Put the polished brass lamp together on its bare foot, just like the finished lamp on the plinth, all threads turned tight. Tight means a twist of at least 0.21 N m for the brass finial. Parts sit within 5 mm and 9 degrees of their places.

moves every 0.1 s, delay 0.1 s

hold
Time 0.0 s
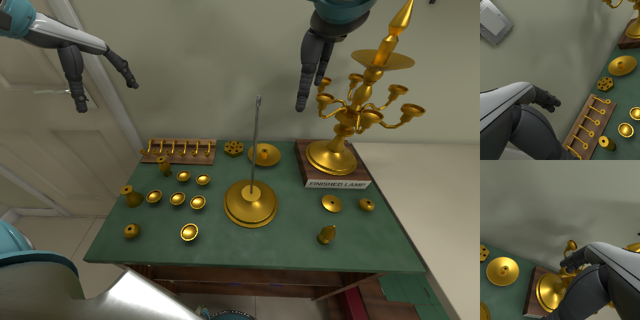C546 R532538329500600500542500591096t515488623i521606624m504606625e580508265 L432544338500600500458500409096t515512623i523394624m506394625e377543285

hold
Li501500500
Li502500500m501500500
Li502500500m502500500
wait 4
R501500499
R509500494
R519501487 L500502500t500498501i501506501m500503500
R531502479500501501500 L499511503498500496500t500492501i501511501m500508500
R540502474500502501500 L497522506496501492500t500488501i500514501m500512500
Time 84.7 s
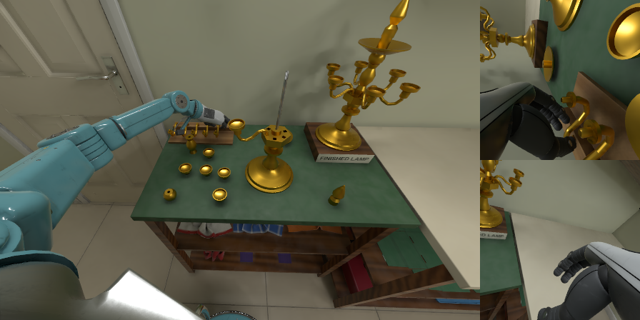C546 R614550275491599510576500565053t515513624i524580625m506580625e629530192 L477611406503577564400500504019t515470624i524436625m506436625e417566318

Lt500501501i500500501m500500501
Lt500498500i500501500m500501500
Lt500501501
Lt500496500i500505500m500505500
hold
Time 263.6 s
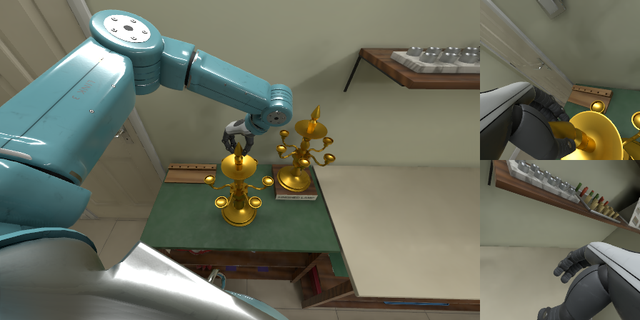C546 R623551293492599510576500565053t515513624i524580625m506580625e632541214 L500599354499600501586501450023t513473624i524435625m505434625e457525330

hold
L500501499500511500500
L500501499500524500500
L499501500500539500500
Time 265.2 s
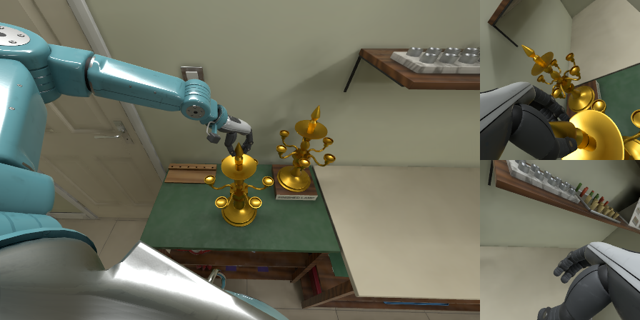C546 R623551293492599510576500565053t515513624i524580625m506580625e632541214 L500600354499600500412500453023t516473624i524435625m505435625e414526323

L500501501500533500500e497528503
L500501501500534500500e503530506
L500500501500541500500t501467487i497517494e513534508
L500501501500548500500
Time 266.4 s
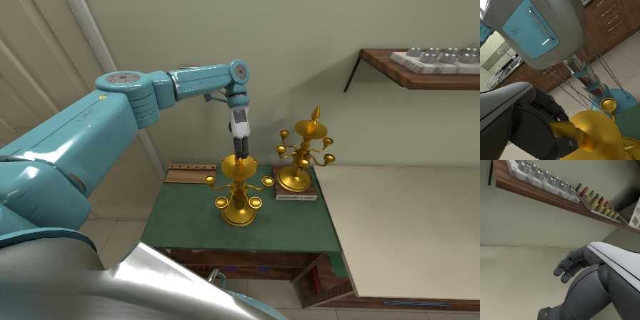C546 R623551293492599510576500565053t515513624i524580625m506580625e632541214 L500600354501600499479501598023t516473624i523435625m505436625e447545332

hold
hold
Lt499472490i499515495m499513495
L500502501501499501500t499488497i499506498m500506498e499497500
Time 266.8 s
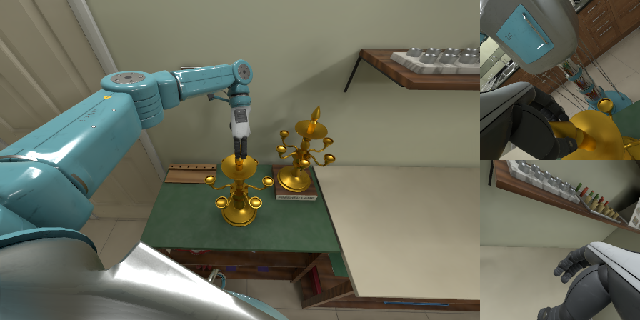C546 R623551293492599510576500565053t515513624i524580625m506580625e632541214 L500600354501600500483501599023t516473624i523435625m507435626e449545332

L500502501501497501500t500501500i499500500m500499500e499497501
L500502501500495501500t500501500i499499500
L500502501500488501500t500501500i499498500m500499500
L500502501500477501500t500501500i500498500m500498500
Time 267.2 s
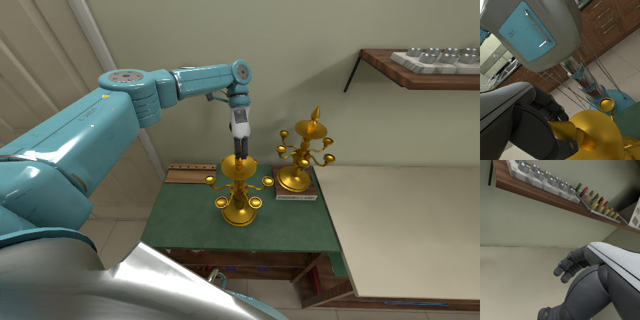C546 R623551293492599510576500565053t515513624i524580625m506580625e632541214 L500600354501600500478501597028t516476624i523433625m506433626e448544332

L500501501501464501500t500504500i500496500m500495500
L499500500501454500500t500508500i500492500m500491500e452497495
L499499500500448500500t500506500i500491500m500493500
L499499499500447499500t500503500i501496500m500497500
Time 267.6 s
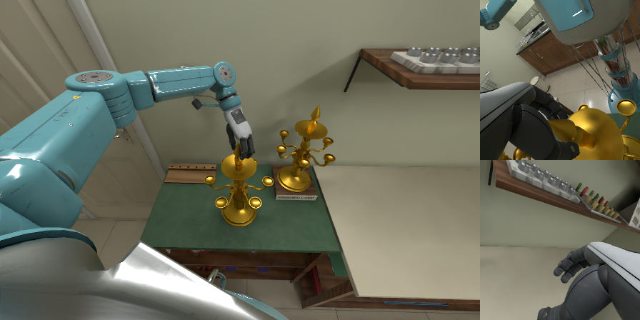C546 R623551293492599510576500565053t515513624i524580625m506580625e632541214 L500600354499600501431499572040t515481624i523426625m506426626e435544331

L500499500500447499500t500499500i501501500e455490485
L500500500500448499500t500499500
L500499500500453499500
L500500499500458499500
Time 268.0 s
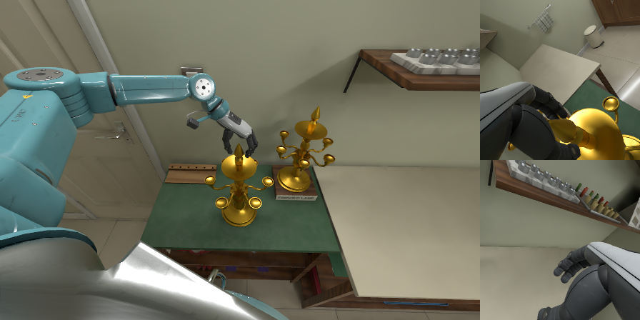C546 R623552293492599510576500565053t515513624i524580625m506580625e632542214 L500601354499600500400499506041t515481624i524425625m506425626e417541325

L500499499500462499500
L501500499500463500500
L501500500500462500500
L501500500500460500500
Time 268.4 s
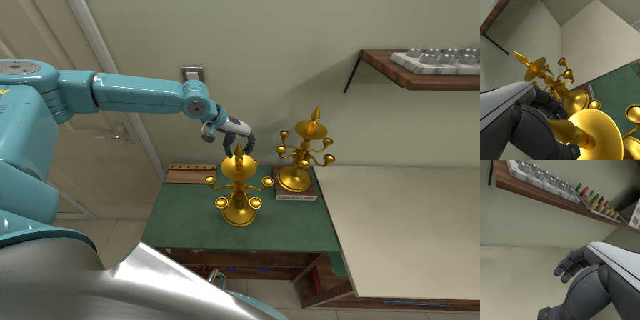C546 R623552293492599510576500565053t515513624i524580625m506580625e632542214 L500601354499600500412499453041t515481624i524425625m506425626e411537323

L500499500500455499500
L500499501501451499500e523501511
L501499501501448500500
L501500501500447500500
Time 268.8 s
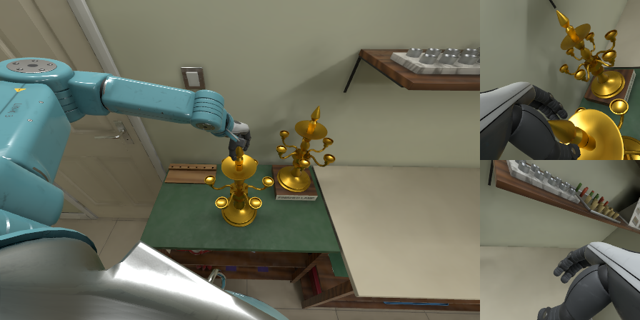C546 R623551293492599510576500565053t515513624i524580625m506580625e632541214 L500601354500600500458500409041t515481624i524425625m506425626e416537325

L501500501500447500500e547499515
L500500500500447501500
L500500500500447501500
L500501499500447501500e549497505
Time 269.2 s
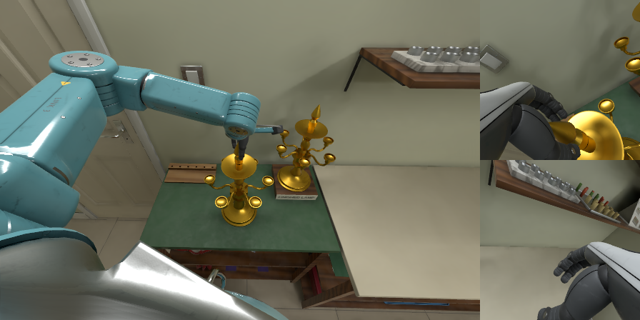C546 R623550293492599510576500565053t515513624i524580625m506580625e632541214 L500599354501600500532500405041t515481624i524425625m506425626e434537331

Re500498499 L500501499499447501500e549482501
L500499499500451501500t500496500i500505500m500506500e543474497
L500499499500461501500t500495500e535481496
L500499500500473500500i500505500m500506499e522486496
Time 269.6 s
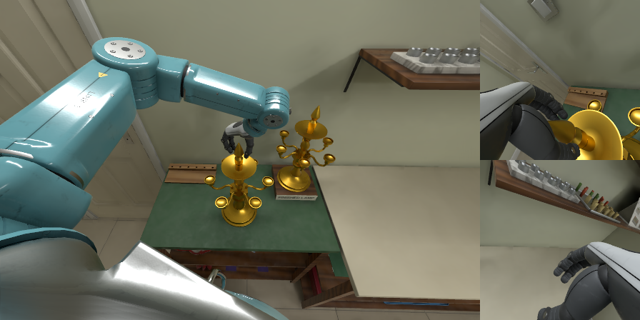C546 R623551293492599510576500565053t515513624i524580625m506580625e632541214 L500600354500600500586500450037t515480624i524428625m506428626e452533332

L500500501500487500500t500496500i500505500m500506499
Lt500496500i500505500m500506500e504494498
Lt500496500i500505500m499500500
L501500499500501500500t499500500i500506500m500499500
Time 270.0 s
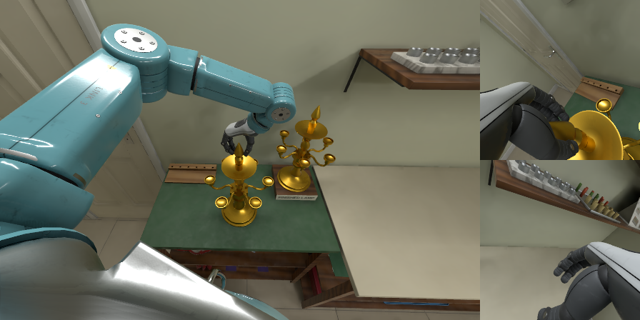C546 R623551293492599510576500565053t515513624i524580625m506580625e632541214 L500600354500600500594500466028t516476625i524433626m506433626e458528330

Lt500490498i499505499m500506498
L500500500500506500500t501479494i498510497m500513496
L500500500500516500500t502471490i497514495m499516494
L500500500500528500500t502476492i498512496m499513495
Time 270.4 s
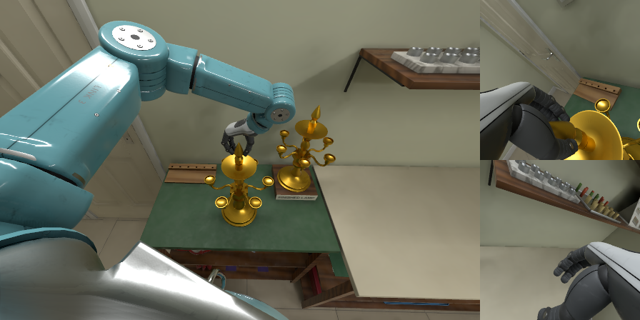C546 R623551293492599510576500565053t515513624i524580625m506580625e632541214 L500600354500600500591500460025t516474624i524435626m506434625e458528330

L500500500500542500500
L500500500500552500500t502475492i498513496
L500500500500555500500t502472490i498515495m500515494
L500500500500556500500t502469488i498516494m500516493e454493495
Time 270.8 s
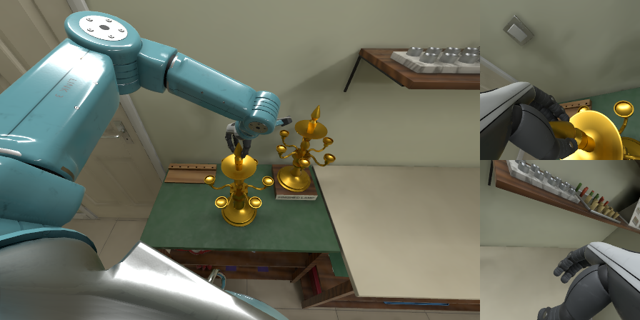C546 R623551293491599510576500565053t515513624i524580625m506580625e632541214 L500600354500600500551500414024t516474624i523435626m505434625e448525330

L500500500500556500500t502467487i498517494m500517493
L500500500499556500500
L499500500499556500500e448514488
L499500500500553500500
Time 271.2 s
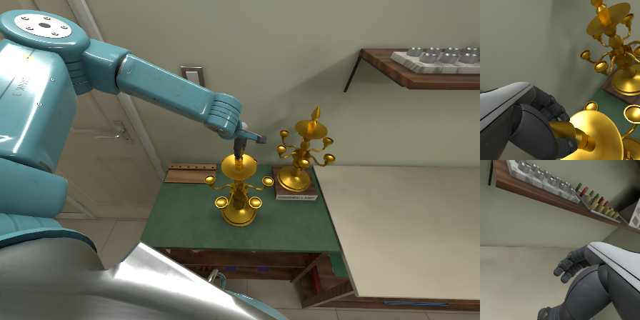C546 R623551293491599510576500565053t515513624i524580625m506580625e632542214 L500600354499600500473499404024t516473624i524435625m505434625e428524328

L499500500500547499500
L499500500500542499500
L499500501499538499500
L499500501499534500500
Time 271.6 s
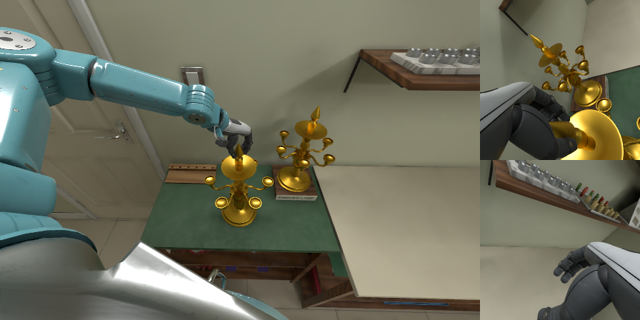C546 R623552293492599510576500565053t515513624i524580625m506580625e632542213 L500601354499600500419500441024t515473624i524435625m506434626e415528323

L500500502500532500500e497515501
L500500502500532500500e497529503
L499500502500536500500e501536506
L500500502500542500500
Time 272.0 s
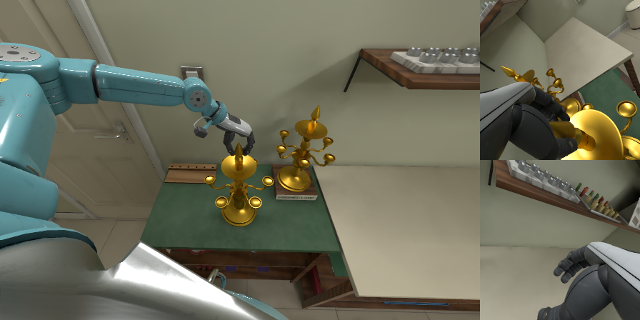C546 R623551293492599510576500565053t515513624i524580625m506580625e632542214 L500600354499600500401499485024t516473624i524435625m506434626e413532324

L500500501499547500500
L500500501499552500500
L500500501499555500500
L500500501499556500500
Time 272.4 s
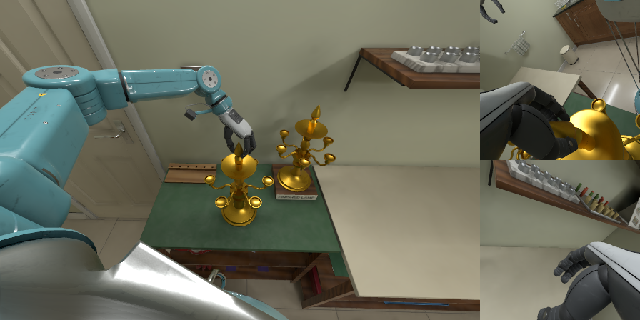C546 R623550293492599510576500565053t515513624i524580625m506580625e632541214 L500600354500600501414499551024t516473624i524435625m506434626e422541328

L501500501499551500500
L501500501499541500500e545499505
L501499501500528501500
L501499501500514501500
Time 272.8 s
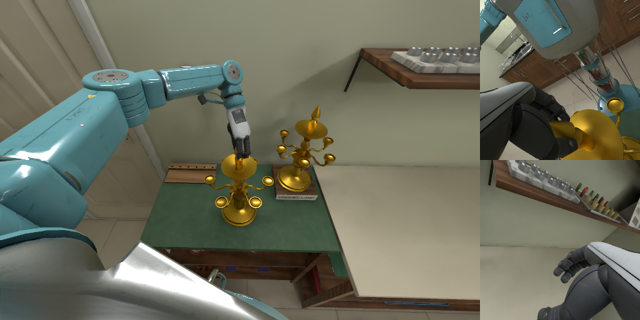C546 R623551293492599510576500565053t515513624i524580625m506580625e632542214 L500601354501600500464500593024t516473624i524435626m506434626e442545332

hold
hold
L501500501500499500500t500474491i497514495m500514494
L501500501500498500500t500490497i499505498m500506498
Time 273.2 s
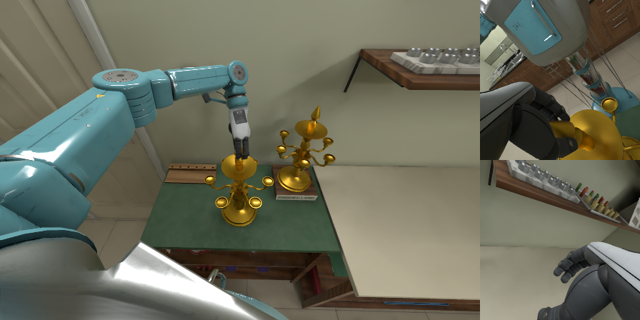C546 R623551293492599510576500565053t515513624i524580625m506580625e632542214 L500601354500600500471500596024t516473624i524435626m506434626e446544332

L501500501500497501500t500501500i500499500m500499500
L501500500500495501500t500501500
L501500500500487500500t500502500i500499500m500499500
L500500500500476500500t500502500i500498500m500498500e475496498
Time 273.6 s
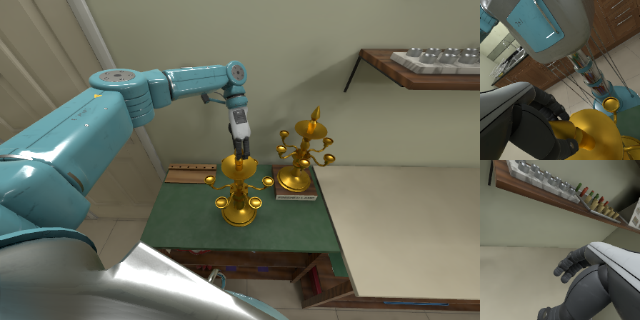C546 R623551293492599510576500565053t515513624i524580625m506580625e632542214 L500601354500600501465499594028t517475624i525432626m506432626e444544332

L500500500500461500500t500504500i500496500m500495500
L499500500499450500500t499507500i499492500m500493500
L499500500499445500500t499505500i499494499m500495499e449495487
L499500500500445499500
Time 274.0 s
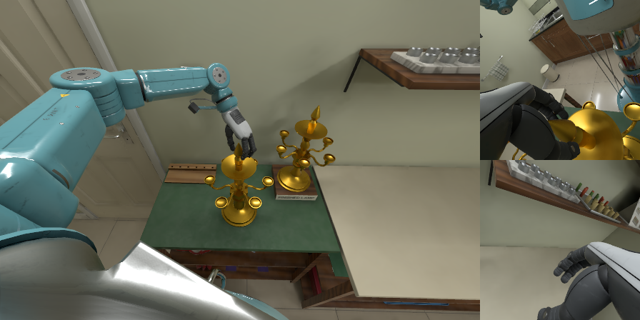C546 R623551293491599510576500565053t515513624i524580625m506580625e632541214 L500601354499600501419499559039t516481624i524426626m506427626e430543330

L500499499500449499500t499500500m501499500e463484486
L500499499500454499500
L500500500500459499500i500501501
L500500500500462499500e491485494
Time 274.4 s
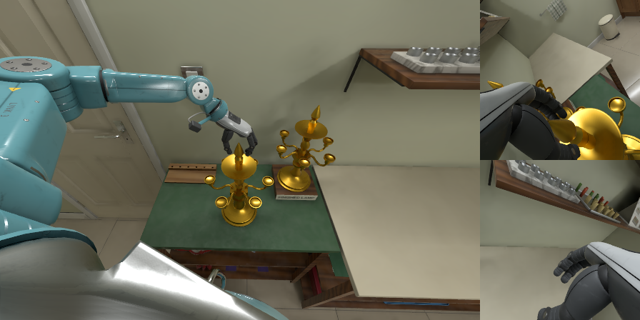C546 R623551293492599510576500565053t515513624i524580625m506580625e632541214 L500600354499600501400499493042t515482624i524425625m507425626e415537324

L500500499499463499500e494490496
L501500499499463499500
L501500500500460500500
L501499501501458500500
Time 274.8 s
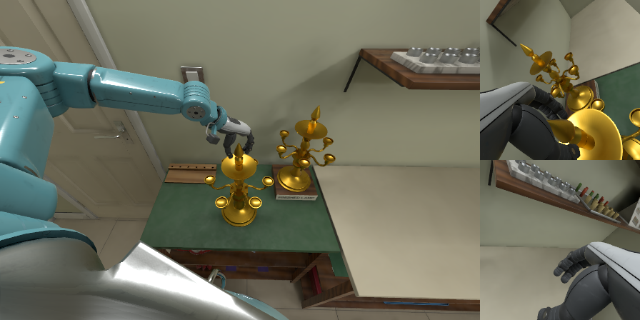C546 R623551293492599510576500565053t515513624i524580625m506580625e632541214 L500601354500600499418499443041t515482624i524426626m507425626e412533323

L501499501501453500500
L501500501500448500500
L501500501500445500500
L500500501501443500500e549502515
